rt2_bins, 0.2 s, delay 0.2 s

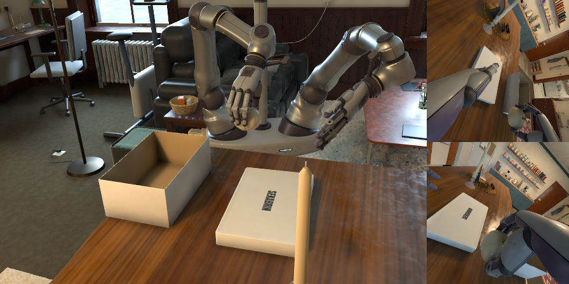R 517 -105 177, 11 -8 -99, 85 -50 14, 68, tips 17 9 137, 26 93 138, 6 94 138, -15 88 134. L 585 65 230, -36 -92 -13, -79 23 56, 33, tips 61 -114 82, 33 -159 106, 5 -170 111, -22 -161 105. Camera 1652 -206 658, -90 0 -44, 2 100 -6

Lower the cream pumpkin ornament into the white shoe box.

0 138 92 129 128 127 127 127 128 128 128 128 128 128 128 128 128 128 128 128 128 128 128 128 128 128 174 128 128 128 128 128 128 128 128 128 128 128 128
